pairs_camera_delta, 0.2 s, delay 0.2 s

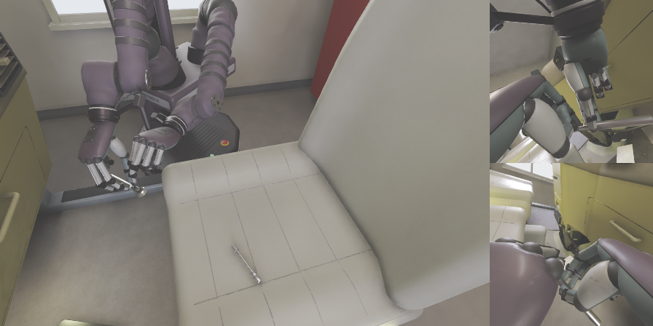R -291 47 602, 24 80 55, -30 60 -74, 6, tips 17 32 139, 24 55 141, 5 50 140, -10 37 57, -23 36 52. L -263 39 589, -35 94 -5, 19 12 98, 0, tips 22 -47 90, 16 -42 140, 6 -35 80, -9 -32 71, -22 -32 63. Camera 820, 4 -67 -74

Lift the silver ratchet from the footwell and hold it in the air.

R: position x=+0 y=-1 z=+2 rotation rx=+0.1 ry=-0.3 rz=-0.2 grip=-6 thumb thumb_x=+0 thumb_y=+24 thumb_z=-8 index index_x=-3 index_y=-15 index_z=-6 middle middle_x=+0 middle_y=-12 middle_z=-5 ring ring_x=+0 ring_y=-1 ring_z=+0 little little_x=+0 little_y=+0 little_z=+0 | L: position x=-1 y=-2 z=-3 rotation rx=-0.2 ry=+0.0 rz=+0.0 thumb thumb_x=+0 thumb_y=+0 thumb_z=+0 index index_x=-1 index_y=-5 index_z=+2 middle middle_x=+0 middle_y=+0 middle_z=+0 ring ring_x=+0 ring_y=+0 ring_z=+0 little little_x=+0 little_y=+0 little_z=+0
